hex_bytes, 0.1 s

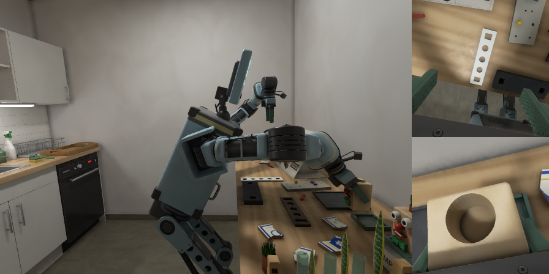R 552 359 785, 60 79 -8, -12 -1 -99, 74. L 362 97 1265, 0 100 0, -11 0 -99, 110. Base. Camera 451, -1 14 99, 100 5 0

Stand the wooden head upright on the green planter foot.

81089A86F7F78287F66B5800800800800800800000800800800
